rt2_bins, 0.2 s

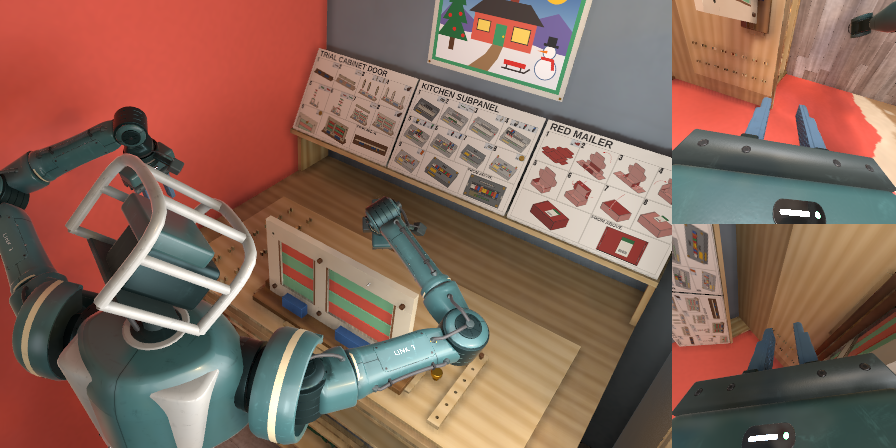R 595 -257 325, 67 10 -74, -71 -22 -67, 27. L 408 217 449, 25 -1 -97, -89 40 -23, 36. Base. Camera -464 -414 1154, 77 20 -61, 27 -96 3

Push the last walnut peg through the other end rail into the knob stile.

0 127 97 118 143 142 111 192 128 128 128 128 128 128 172 128 128 128
